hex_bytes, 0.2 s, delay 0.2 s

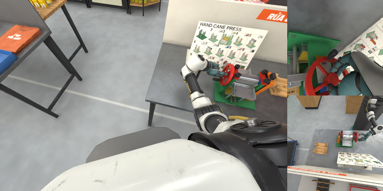R 475 574 462, 96 2 -27, 15 79 59, 25, tips 16 28 124, 24 68 125, 6 68 125, -10 43 56, -22 42 51. Base. Camera 733, 0 87 48, 100 0 0

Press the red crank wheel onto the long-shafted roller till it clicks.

80C800848800800800E377F97D182080582180D80182581B8008008008008008008007FF803
